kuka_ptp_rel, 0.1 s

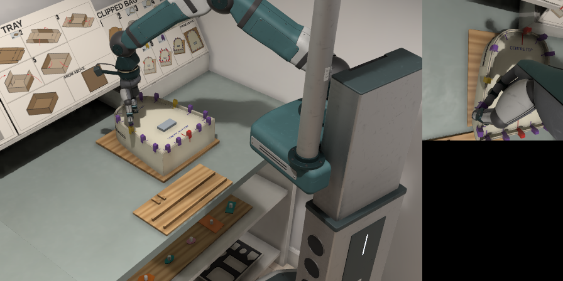R joints -36 51 78 58 62, 486 358 961, -62 21 -76, 66 -40 -64, 6, tips 22 19 125, 20 40 112, 5 40 64. Torso joints 717. Base. Camera -830 993 1979, 65 -46 -60, -57 -82 1

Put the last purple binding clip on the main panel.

PTP_REL {A1 0.89, A2 0.45, A3 -0.76, A4 0.71, A5 8.89}
GRIP(0.0)
